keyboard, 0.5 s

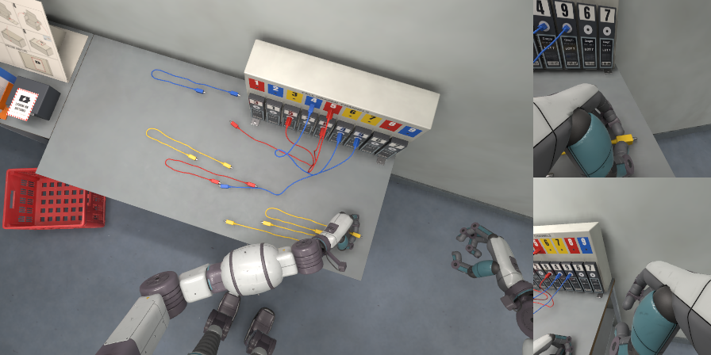R 495 1022 -26, -57 80 18, 38 7 92, 13, tips 24 35 133, 26 82 135, 9 54 92. L 286 1288 9, 57 80 -18, -29 0 -96, 1, tips 26 -40 132, 28 -69 134, 9 -54 89. Base. Camera 1286, -1 99 15, 100 1 0

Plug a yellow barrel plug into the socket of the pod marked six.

L> r10 x1 middle 0 0 -5
